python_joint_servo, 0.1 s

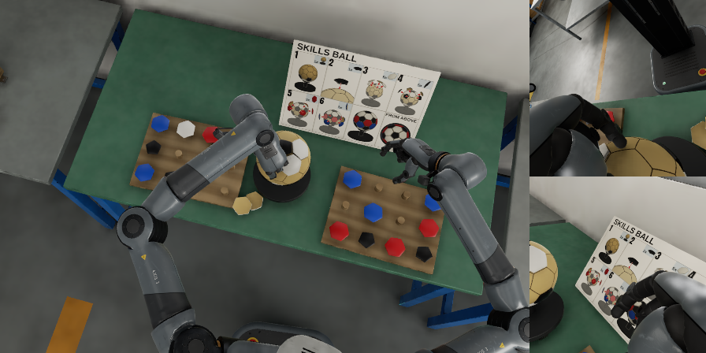R joints 48 71 -32 104 95 -62 24, 615 -199 1051, -16 39 -91, 93 37 0, 40, tips 17 7 124, 27 85 125, 6 44 75, -13 40 67. L joints 75 52 -53 87 112 -94 -97, 595 117 1027, 33 -6 -94, 78 58 24, 27, tips 16 -16 124, 26 -76 125, 6 -44 75, -13 -40 67. Torso joints 628. Base. Camera 103 66 2334, 32 4 -95, 13 -99 0
right.servo_j([0.834, 1.242, -0.561, 1.822, 1.655, -1.086, 0.427])
right.gripper.move(0.040)
right.move_thumb(0.017, 0.007, 0.124)
right.move_index(0.027, 0.085, 0.125)
right.move_middle(0.006, 0.044, 0.075)
right.move_ring(-0.013, 0.040, 0.067)
left.servo_j([1.301, 0.910, -0.921, 1.524, 1.950, -1.636, -1.691])
left.gripper.move(0.027)
left.move_thumb(0.016, -0.016, 0.124)
left.move_index(0.026, -0.076, 0.125)
left.move_middle(0.006, -0.044, 0.075)
left.move_ring(-0.013, -0.040, 0.067)
torso.move(0.628)
base.move(0.000, 0.000, 0.000)

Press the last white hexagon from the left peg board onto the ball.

right.servo_j([0.834, 1.243, -0.561, 1.823, 1.655, -1.086, 0.427])
right.move_thumb(0.017, 0.007, 0.123)
left.servo_j([1.300, 0.922, -0.914, 1.540, 1.957, -1.640, -1.683])
left.move_thumb(0.017, -0.017, 0.124)
left.move_index(0.026, -0.075, 0.125)
left.move_ring(-0.013, -0.040, 0.066)
